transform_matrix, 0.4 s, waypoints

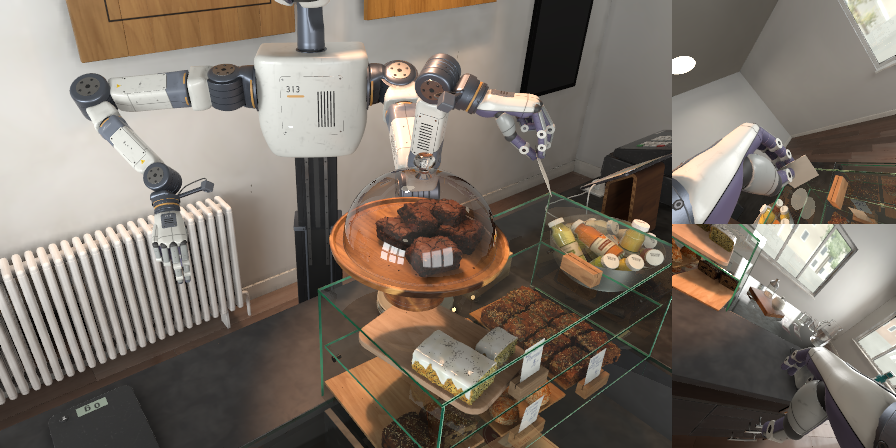R 429 -310 182, 17 5 -98, 95 26 17, 78, tips 15 0 125, 24 93 125, 7 93 126, -10 40 66, -21 39 59. L 585 416 535, 20 48 -85, -26 -81 -52, 0, tips 15 -40 124, 23 -53 125, 6 -52 125, -10 -42 58, -21 -41 53. Base. Camera 1494 40 929, -86 1 -51, 2 100 -1
right matrix: -0.262 0.950 0.169 0.429 0.965 0.258 0.046 -0.310 0.000 0.175 -0.985 0.182; gripper: 0.078; thumb: 0.015 0.000 0.125; index: 0.024 0.093 0.125; middle: 0.007 0.093 0.126; ring: -0.010 0.040 0.066; little: -0.021 0.039 0.059
left matrix: 0.945 -0.262 0.198 0.585 -0.326 -0.813 0.482 0.416 0.035 -0.520 -0.853 0.535; gripper: 0.000; thumb: 0.015 -0.040 0.124; index: 0.023 -0.053 0.125; middle: 0.006 -0.052 0.125; ring: -0.010 -0.042 0.058; little: -0.021 -0.041 0.053
base: 0.000 0.000 0.000

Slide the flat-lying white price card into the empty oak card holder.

right index: 0.023 0.093 0.125
left matrix: 0.979 0.038 0.202 0.614 -0.027 -0.949 0.313 0.472 0.204 -0.312 -0.928 0.488; thumb: 0.016 -0.044 0.123; index: 0.023 -0.050 0.124; middle: 0.006 -0.050 0.124; ring: -0.010 -0.043 0.058; little: -0.021 -0.041 0.054
